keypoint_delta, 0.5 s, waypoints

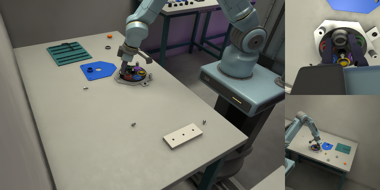R -55 496 798, -27 96 0, -3 0 100, 30. Base. Camera 543, 4 62 78, 100 -6 0

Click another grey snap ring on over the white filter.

R500512501499500510500500490 B500500500
